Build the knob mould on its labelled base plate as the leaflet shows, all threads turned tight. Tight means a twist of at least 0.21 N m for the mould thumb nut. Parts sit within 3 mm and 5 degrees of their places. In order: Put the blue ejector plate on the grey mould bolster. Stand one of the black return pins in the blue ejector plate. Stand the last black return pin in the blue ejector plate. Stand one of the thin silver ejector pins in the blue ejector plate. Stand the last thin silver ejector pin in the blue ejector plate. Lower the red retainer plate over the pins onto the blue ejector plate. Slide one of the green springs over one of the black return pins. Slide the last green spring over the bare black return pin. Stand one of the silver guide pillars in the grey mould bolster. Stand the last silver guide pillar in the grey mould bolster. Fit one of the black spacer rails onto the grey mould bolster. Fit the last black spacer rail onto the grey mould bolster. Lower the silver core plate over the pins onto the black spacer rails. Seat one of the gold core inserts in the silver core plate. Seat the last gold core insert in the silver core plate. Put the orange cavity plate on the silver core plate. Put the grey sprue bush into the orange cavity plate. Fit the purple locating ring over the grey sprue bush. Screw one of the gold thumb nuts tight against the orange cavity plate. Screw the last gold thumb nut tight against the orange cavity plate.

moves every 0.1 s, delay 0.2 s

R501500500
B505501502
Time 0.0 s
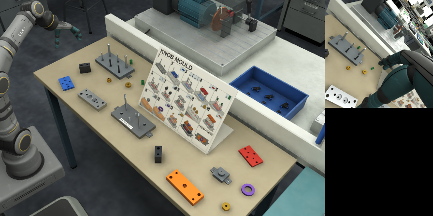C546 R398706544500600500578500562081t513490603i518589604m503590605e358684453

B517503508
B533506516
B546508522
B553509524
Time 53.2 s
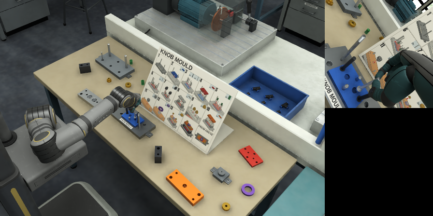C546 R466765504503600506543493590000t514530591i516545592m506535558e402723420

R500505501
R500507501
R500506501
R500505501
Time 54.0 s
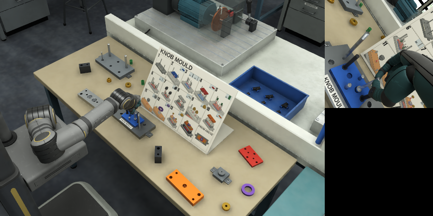C546 R466768504503600506543493590000t514530591i516545592m506535558e402723420

R501501500
hold
hold
hold
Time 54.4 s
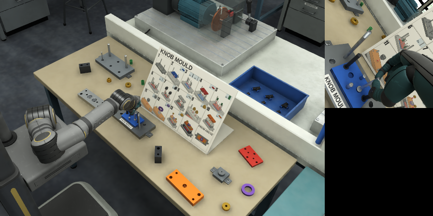C546 R466769505503600507543493590000t514530591i516545592m506535558e402724420

R501501501500500501500
R501502500501500502500e501498501
hold
hold
hold
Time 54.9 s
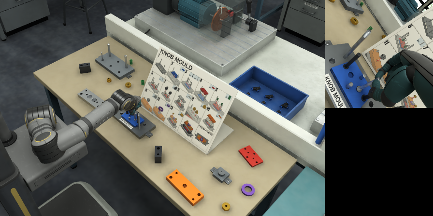C546 R466770505502600507543493590000t514530591i516545592m506535558e403724420

Rt500502499i500498499m500499500
Rt500501500i500499500
Rt500499500i500501500m500501500
Rt500498500m500501500
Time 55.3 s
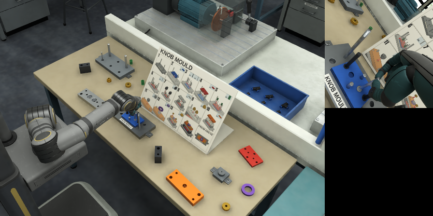C546 R466770504501600507543493590000t514530591i516545593m506534558e403723420

Rt500498500i500502500
Rt500497500i500503500
Rt500494500i499507499m500500501
Rt500496499i499507499m500501503
Rt500498499
Rm499501503
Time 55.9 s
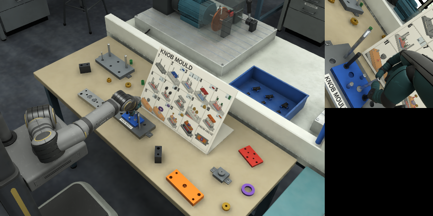C546 R466770504501600507543493590003t514526591i515549592m506535558e403723420

hold
Re495483507
Rm500500501e491468514
Re488459520
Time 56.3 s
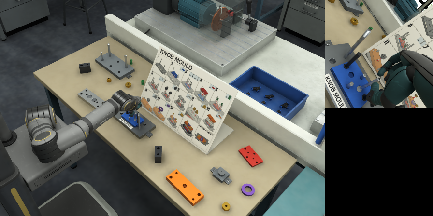C546 R466770504501600507543493590008t514524590i515554592m505536561e402722420

Re488462522
Re489466524
Re490469525
Re491472525
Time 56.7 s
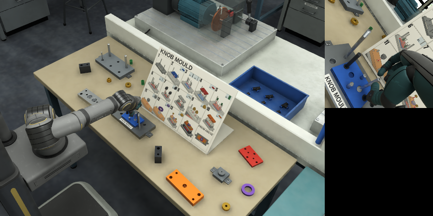C546 R466770504501600507543493590008t514525590i515554592m505536562e399711426

Re492474526
Re493476526
R500498501e493479526
R501490501e491484520
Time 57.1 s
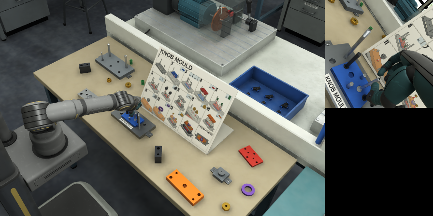C546 R466770504502600507543493590008t514525590i515554592m505536562e395698437

R500480502
R496472511
R490470524499500500500
R482475540
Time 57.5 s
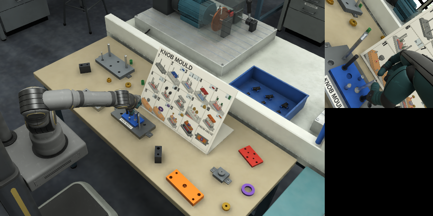C546 R466765505502600507543493590008t514525590i515554592m505536562e391693444

R477481552
R474488559499500501500
R473493561
R472497562
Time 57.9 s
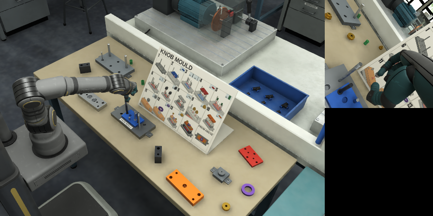C546 R460756519502600506543494590008t514525590i515554592m505536562e387688453

R473499561499500500500
R473500562
R473501562
R473502561500499500500
